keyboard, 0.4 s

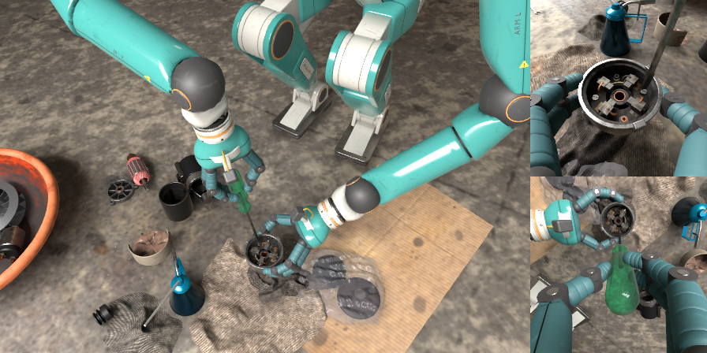R -68 574 437, 15 99 0, -94 14 -31, 13, tips 0 -15 145, 12 12 145, -12 18 146. L -27 764 411, -83 49 -26, -30 1 95, 72, tips 0 46 145, 12 -43 146, -12 -43 146. Camera 846, -3 78 63, 100 4 0

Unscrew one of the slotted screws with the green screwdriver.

R> a10 f3 i7 e39 l3 x13 L> d3 q5 x15
